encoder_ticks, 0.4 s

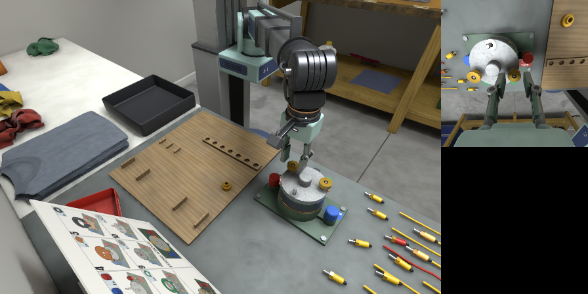R joints 47 101 161 161 0 -101 -137, 577 -560 132, 0 0 -100, -100 -1 0, 35. Torso joints 546. Camera 762 -977 581, -53 51 -68, 73 68 -6
2579,3192,161,161,2045,902,489,35,546

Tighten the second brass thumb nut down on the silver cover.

2579,3184,160,160,2045,912,137,35,546
